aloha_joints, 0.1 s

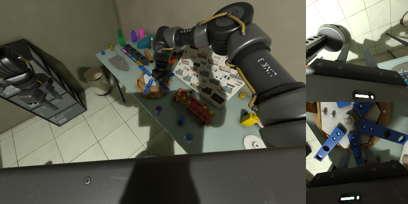R joints 98 2 -123 69 -62 19 -57, 604 -87 909, 0 0 -100, 59 -81 0, 44. L joints 126 60 -125 126 -77 12 64, 409 400 1033, 0 0 -100, 100 3 0, 44. Torso joints 765. Base. Camera 120 -5 1447, 54 -4 -84, -7 -100 0
[2.193, 1.043, -2.178, 2.198, -1.348, 0.212, 1.118, 0.40, 1.705, 0.034, -2.145, 1.197, -1.076, 0.329, -0.991, 0.40, 0.765, 0.000, 0.000, 0.000]

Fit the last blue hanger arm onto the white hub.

[2.194, 1.044, -2.177, 2.201, -1.348, 0.212, 1.119, 0.40, 1.743, 0.055, -2.122, 1.254, -1.098, 0.329, -0.968, 0.40, 0.765, 0.000, 0.000, 0.001]
